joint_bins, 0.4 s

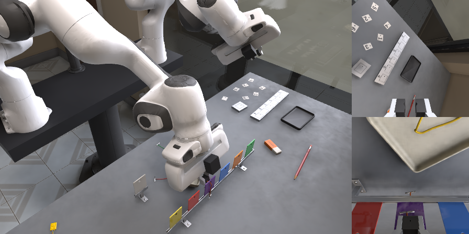R joints 12 46 0 85 -10 30 23, 823 -202 876, 34 -2 -94, 6 100 0, 0. L joints 23 22 1 97 -49 66 -6, 716 203 1048, 33 61 -73, 68 39 63, 12. Camera 1052 -575 1458, -51 57 -65, 75 66 0

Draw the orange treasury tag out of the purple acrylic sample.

128 127 128 126 128 131 127 0 128 128 128 128 128 128 128 38
